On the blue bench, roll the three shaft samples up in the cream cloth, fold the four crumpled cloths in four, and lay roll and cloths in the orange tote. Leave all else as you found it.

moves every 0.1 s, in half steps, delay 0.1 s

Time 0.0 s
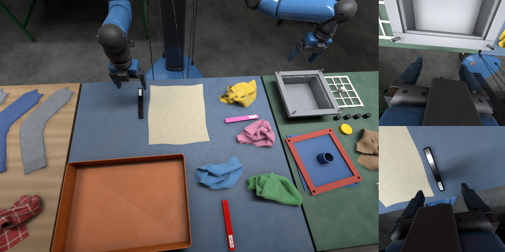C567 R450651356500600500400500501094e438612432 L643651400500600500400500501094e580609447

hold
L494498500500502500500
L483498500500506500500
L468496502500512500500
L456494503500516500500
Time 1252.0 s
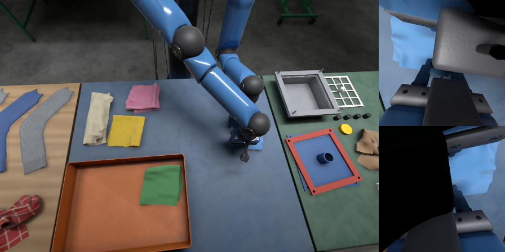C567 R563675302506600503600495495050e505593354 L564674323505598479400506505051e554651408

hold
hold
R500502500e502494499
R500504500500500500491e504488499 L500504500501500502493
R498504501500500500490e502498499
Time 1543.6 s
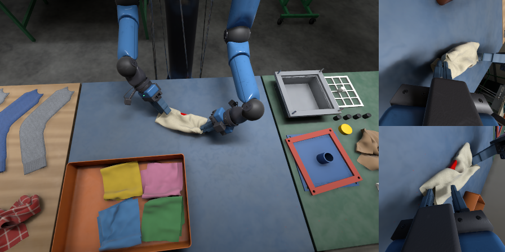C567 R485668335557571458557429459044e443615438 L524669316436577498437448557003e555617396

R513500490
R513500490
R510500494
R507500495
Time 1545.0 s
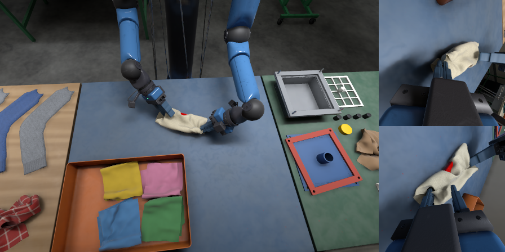C567 R488669333557571458557429459044e442616435 L524669316436577498437448557003e555617396

R497502503
R497504503500500500475
R496506501
R494506502500500500467
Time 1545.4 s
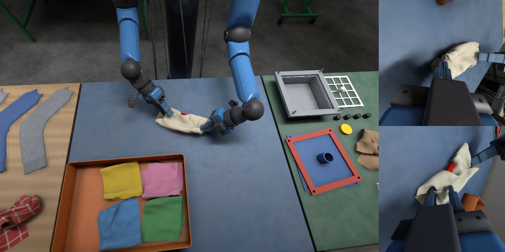C567 R488669333557571458558429459026e442616436 L524669316436577498437448557003e555617396

R495506504
R495506504
R496512506
R496512506
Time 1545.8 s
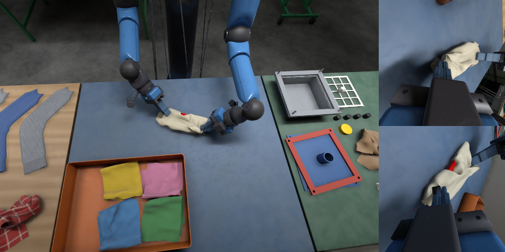C567 R487670333558570458557429460002e442616436 L524669316436577498437448557003e555617396

hold
hold
R498510501
hold
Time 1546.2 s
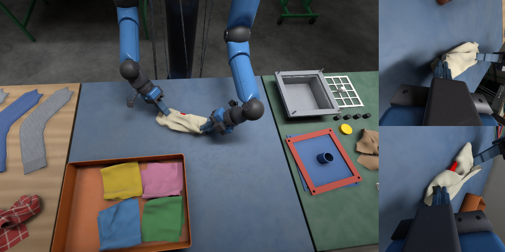C567 R486671334557571458557429459002e442616437 L524669316436577498437448557003e555617396

hold
hold
R499494498
R497488499
R497482497502500499500
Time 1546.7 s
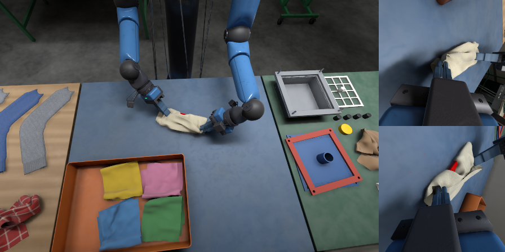C567 R486671334557571458558429459002e442616437 L524669316436577499437448557003e555617396

R496476495504502499500
R494472491507504497500
R494474491512506493500
R494474490516508491500
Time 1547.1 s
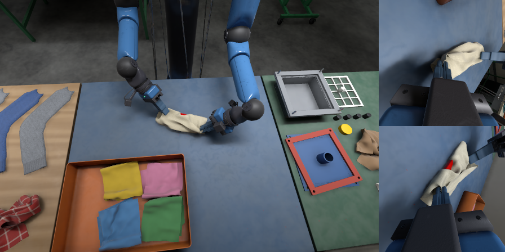C567 R485666333557571460556430456002e443616436 L524669316436577499437448557003e555617396

R493474488518510491500
R494474485520510490500
R495478487520508490500
R496482491514506492500
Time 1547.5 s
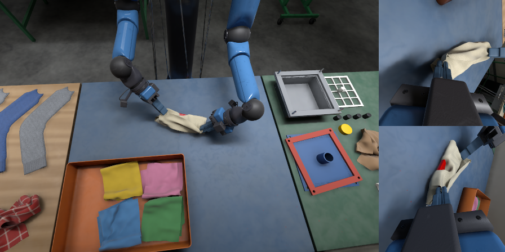C567 R484660331560572465547433443002e445617431 L524669316436577499437448557003e555617396

R496488495509504496500
R497492497506504498500
R497496499502502499500
hold
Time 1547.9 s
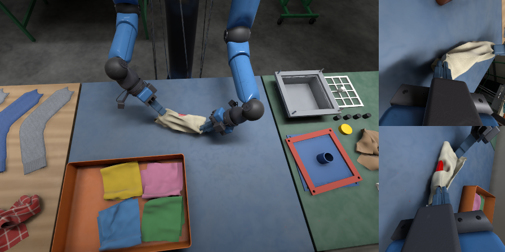C567 R483658329562572469543436436002e445618427 L524669316436576499437448558003e555617396

hold
hold
R499500503 L501500504497504499500
R500500506 L502494506495506498500
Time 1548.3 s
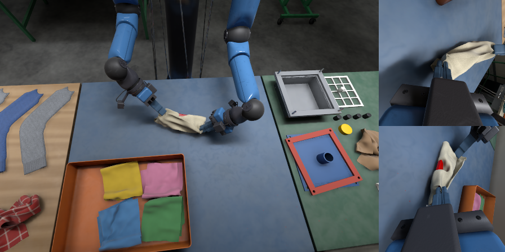C567 R483657329562572469542436436002e445618427 L524669317436576499438448559003e555617397

R500502511 L503488507490510497500
R500502515 L502482510487516499500
R500500517501500497500 L504480516486518501500
R500500517503500497500 L504482520487516501500
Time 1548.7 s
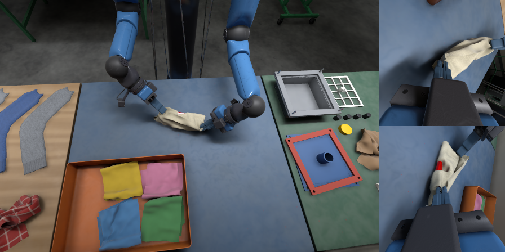C567 R483658332562572469542436436002e445617429 L524666318436577499443454568003e554617398

R500502515505500496500 L503488523489514500500
R501502514504498494500 L501492525490512502500
R502502516504498494500 L501494525491510504500
R502502516504500494500 L502494527490510502500
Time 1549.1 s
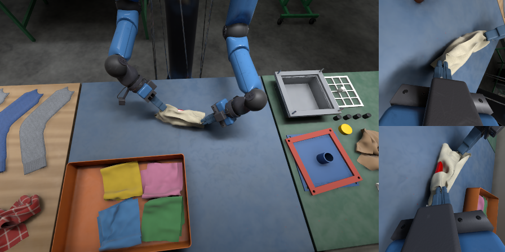C567 R484658335565571471541436435002e445617432 L525664323435576498450459577003e554618403

R501500514504500494500 L502494527492512501500
R500500517504498494500 L502494527492512501500
R500502517506498493500 L501496525492510501500
R501502514506500493500 L501496525492510501500
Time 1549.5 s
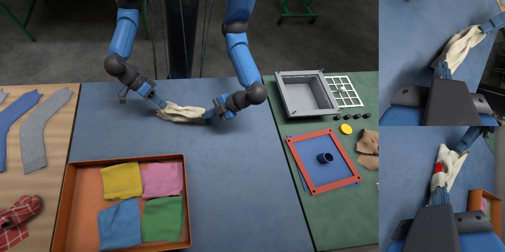C567 R484659339568568474538436433002e446616433 L525663329434575499457464583003e554618409

R500500511 L502496521493508503500
R499500509501500497500 L501496513494506502500
hold
R501500502502500499500 L501500502
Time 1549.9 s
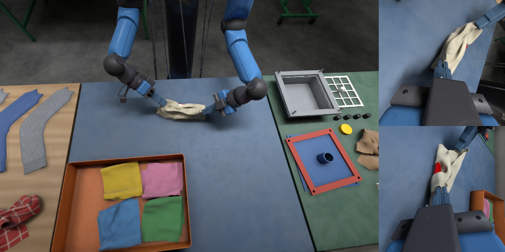C567 R484659341570567475536437432002e446616435 L526662333433574498462468587003e553619413

hold
L500500500
hold
R500500500500500500512
R501498497
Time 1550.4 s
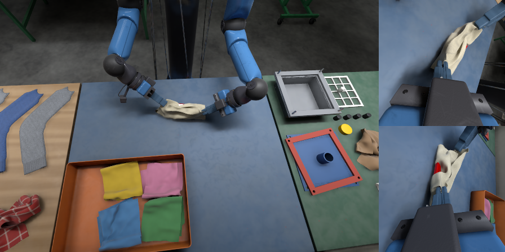C567 R484659341570567476536437431002e446616435 L526662333433574499462468587003e553619413

R502494495500500500516
R504494494
R502496495
R501498497
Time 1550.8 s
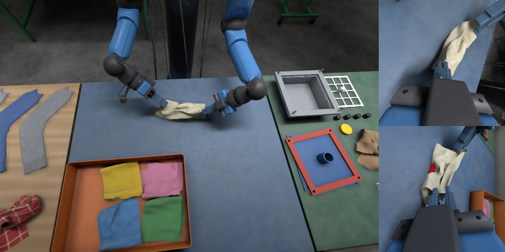C567 R485658340570567476536437431018e446616434 L526662333433575499462468587003e553619413

R500498500
hold
hold
hold
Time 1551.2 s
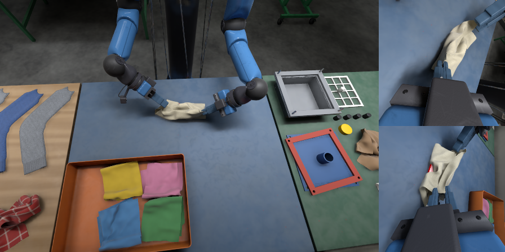C567 R485658340570567476536437431018e446616434 L526662333433574499462468587003e553619413

hold
hold
R502502499500500500491
R504504499500500500491
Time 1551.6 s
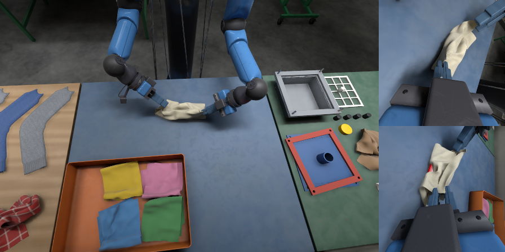C567 R485658340570567476536437431018e446616433 L526662333433574499462468587003e553619413

R504502499500500500491
hold
R500500500500500500493
hold
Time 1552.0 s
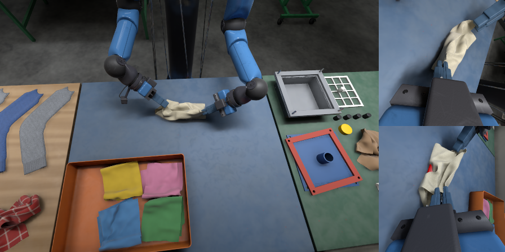C567 R485658339570567476536437431009e446616433 L526662333433574499462468587003e553619413

hold
hold
R500500500500500500495
hold
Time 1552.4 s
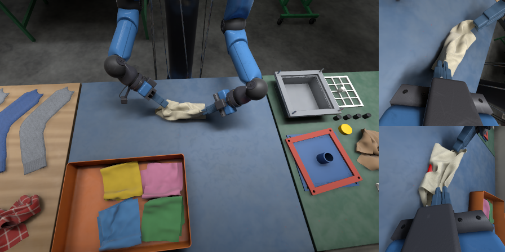C567 R485658339570567476536437431004e446616433 L526662333433574499462468587003e553619413

hold
L500500500500500500512
R501500502
hold
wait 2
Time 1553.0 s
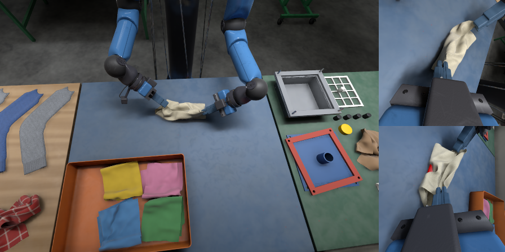C567 R485658339570567476536437431002e446616433 L526662333433574499462468587015e553619413

hold
hold
hold
hold
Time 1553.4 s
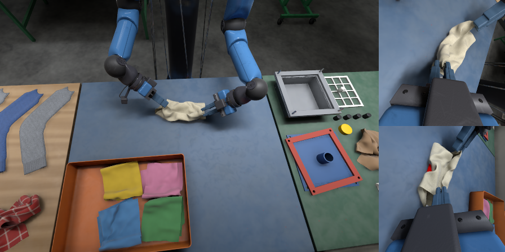C567 R485658339570567476536437431002e446616433 L526662333433574499462468587015e553619413

hold
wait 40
L500498500500500500506
hold
hold
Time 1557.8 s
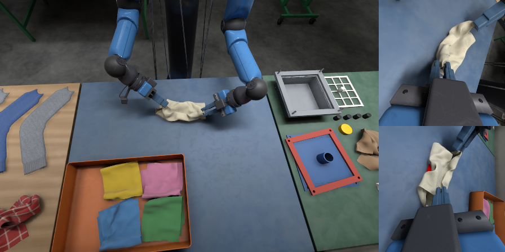C567 R485658339570567476536437431002e446616433 L526662333433574499462468587015e553619413

hold
hold
hold
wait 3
L502496499
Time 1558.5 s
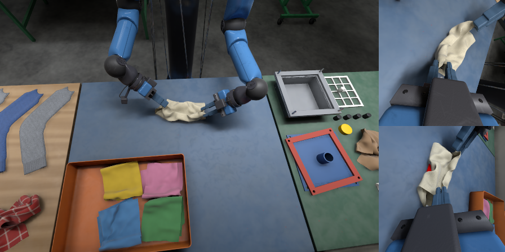C567 R485658339570567476536437431002e446616433 L526662333433574499462468587021e553619413

L504490499500500500493
L504490499
L504494499
L502496499
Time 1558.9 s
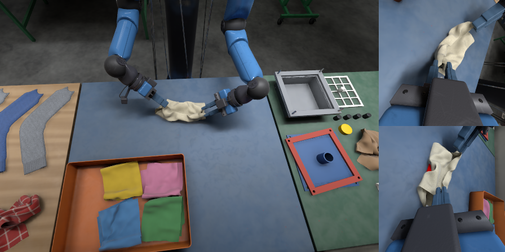C567 R485658339570567476536437431002e446616433 L526661333433575499462468587020e553619413

hold
hold
L500500500500500500487
hold
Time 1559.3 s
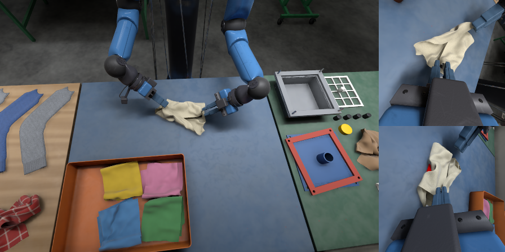C567 R485658339570567476536437431002e446616433 L526660333433574499462468587000e553619412

hold
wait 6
R499496496502502499500 L499498498500498500500
R495492493506504500500 L500494496502498499500
R493486488513506499500 L503490492504496500500
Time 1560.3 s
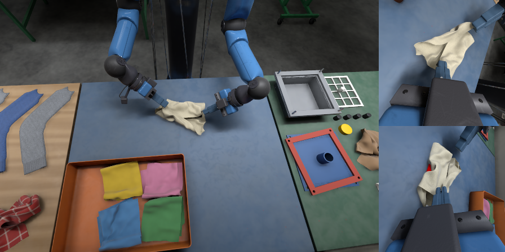C567 R485658339570567476535438430002e446617432 L526660332433575498462468586000e553619412

R490482485516508498500 L504488488504494500500
R489480483517508500500 L503490486506494500500
R491482482519510499500 L503490486506494500500
R491486478521512498500 L503490486507492501500
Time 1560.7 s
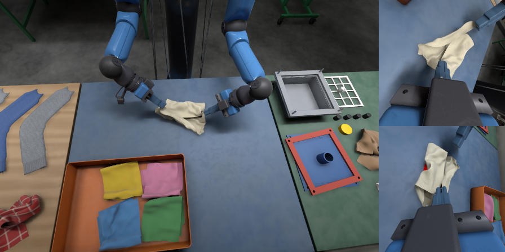C567 R483655336570569479531445422002e446617428 L527658330433575499459465584000e554618410

R490490476521512498500 L502492484507490501500
R490494476519512499500 L503494481508490499500
R491498473519514499500 L503496481508492499500
R491498473521514498500 L502498484509492501500
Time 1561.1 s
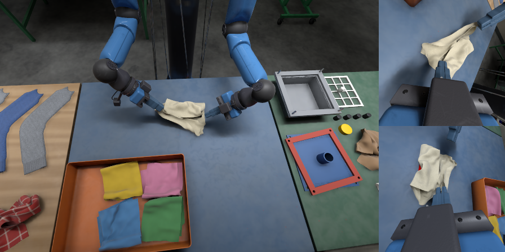C567 R481653331569571484523457412002e446618420 L528656326433575498453460579000e554618406

R491498473521514498500 L502498484509490501500
R492498475518514497500 L501498482509490501500
R492498475516512498500 L501500482509490501500
R494498481514510499500 L501498487506492500500
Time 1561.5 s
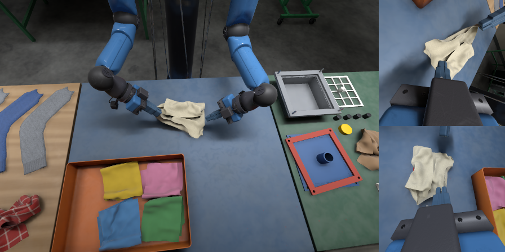C567 R479652325569572487512471405002e445619412 L528656323433574499448455572000e555618402

R497498486511506500500 L501498493
L501500497502498499500
hold
R501500502500502500500
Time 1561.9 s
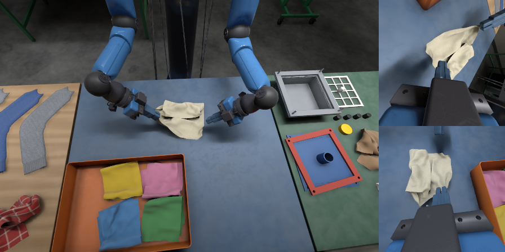C567 R479652322568572490508479403002e445618407 L528656321433575499445452569000e555618400

R500500500
hold
hold
R499502496504502499500 L501500502498502501510
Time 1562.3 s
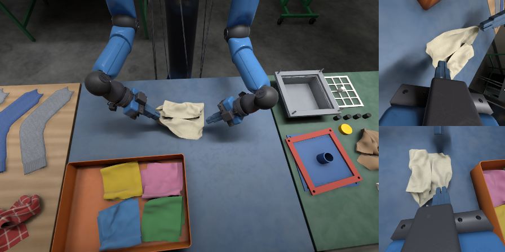C567 R479652322568572489507479403002e445618408 L528656321434575499445452568000e555618400

R497504493508506499500 L504502505494506500500
R494508485513512499500 L510504509490512502500
R494510479515516500500 L514506514487516501513
R493510477518518501500 L514508514486516501500
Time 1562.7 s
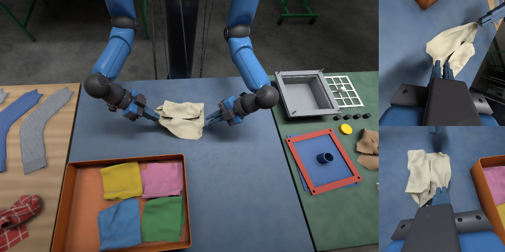C567 R478653320568572490502484401002e445618406 L529656322433574499449455573010e555618401

R494512479520518501500 L514508514486516501507
R494512479519518499500 L512508514486516501500
R493512477517518500500 L512508514485516500505
R493512477517520500500 L510508513487518499500
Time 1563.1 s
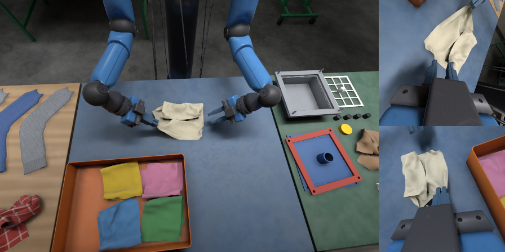C567 R477656315567573491489498401002e444617400 L533658325432573499459463583025e555618403

R494514479518520501500 L507506512487518501505
R494516479518518501500 L507506512486516501500
R494518479517518500500 L505508513486516501503
R494520481517520500500 L501508513486516501500
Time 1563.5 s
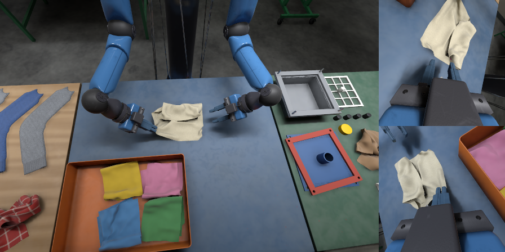C567 R475659310566575492475512404002e444617395 L535660328432573500470473592035e555618405

R494520481518520501500 L499508513486516501504
R494520481518520501500 L501506513486516501500
R494522481515520500500 L500506511486516501503
R495522483515520500500 L500508511486516501500
